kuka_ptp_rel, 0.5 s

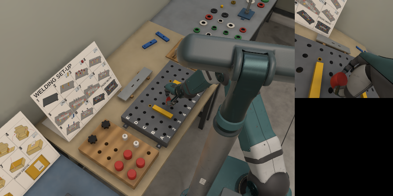R joints -50 46 108 -12 0, 416 450 938, 0 1 -100, 64 76 1, 20, tips 15 22 124, 17 70 126, 7 44 63. Torso joints 759. Base. Camera -366 183 2050, 53 27 -80, 45 -89 0

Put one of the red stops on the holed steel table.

PTP_REL {A1 7.37, A2 9.20, A3 -20.96, A4 11.52, A5 -0.07}
GRIP(5.1)
